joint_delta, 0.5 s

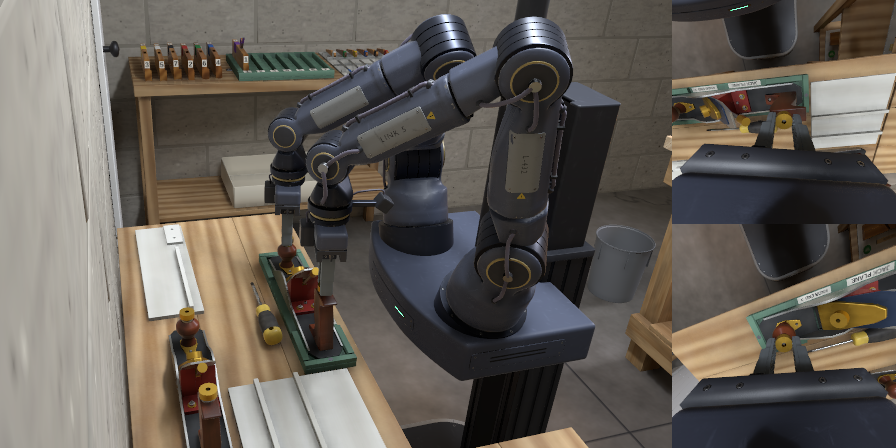R joints -77 57 -83 122 45 57 166, 352 -131 951, 0 0 -100, 25 97 0, 23. L joints -31 15 -9 119 -20 56 -156, 350 123 1000, 0 0 -100, 19 98 0, 23. Torso joints 526. Base. Camera 651 1018 1612, -29 -83 -47, -95 30 6

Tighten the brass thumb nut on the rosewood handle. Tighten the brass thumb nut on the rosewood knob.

R500504497499504505507515 L501499501501500501495515 B500500500
